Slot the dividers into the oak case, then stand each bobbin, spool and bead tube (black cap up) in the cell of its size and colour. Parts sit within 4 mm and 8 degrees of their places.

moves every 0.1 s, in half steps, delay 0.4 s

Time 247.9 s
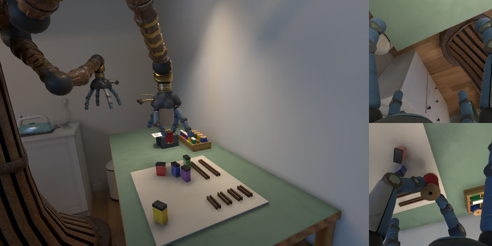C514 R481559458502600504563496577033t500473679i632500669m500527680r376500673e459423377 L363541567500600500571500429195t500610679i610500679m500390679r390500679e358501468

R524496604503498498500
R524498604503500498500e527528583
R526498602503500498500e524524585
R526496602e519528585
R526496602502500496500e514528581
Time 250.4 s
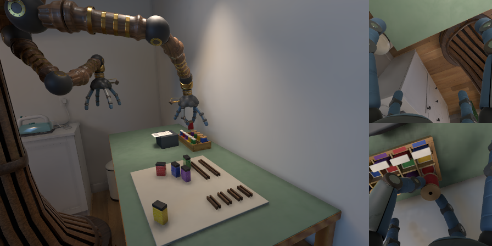C514 R506575554505599512562488577033t500473679i632500669m500527680r376500673e473457457 L363541567500600500571500429195t500610679i610500679m500390679r390500679e358501468

R495504496
R497506499497500502500
R498506504492500503500
R502508511489500505500
R503512512486500504500
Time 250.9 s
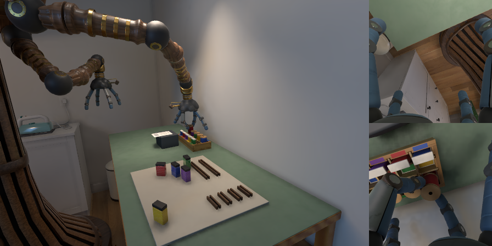C514 R506580553505599512562488577033t500473679i632500669m500527680r376500673e473459457 L363541567500600500571500429195t500610679i610500679m500390679r390500679e358501467

R501516509488500503500
R499516506491500504500
R498512501
R497508499
R497502499
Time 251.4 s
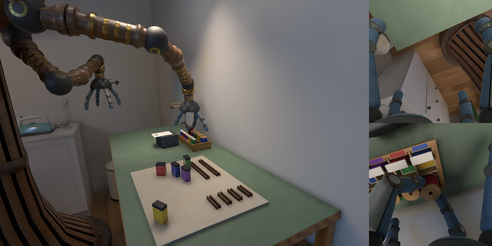C514 R506583554501600504562496578033t500473679i632500669m500527680r376500673e470463466 L363541567500600500571500429195t500610679i610500679m500390679r390500679e358501468

hold
hold
hold
hold
Rt500503499m500495498
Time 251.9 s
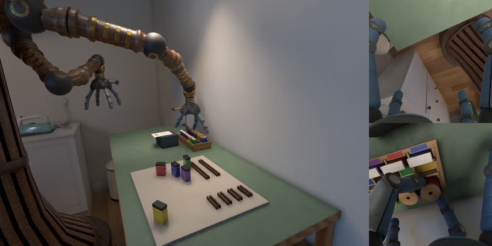C514 R506587555499600500562500578033t500473679i632500669m500527680r376500673e468467471 L363541567500600500571500429195t500610679i610500679m500390679r390500679e358501467

R497494499t500499500m500499500
Rm500501500
R497490499t500499500m500502500
R496478500t500498500m500503500
R497464499t500497500m500503500e506480501
R496452498t500495499i506500496m500506499r491500494e509472499
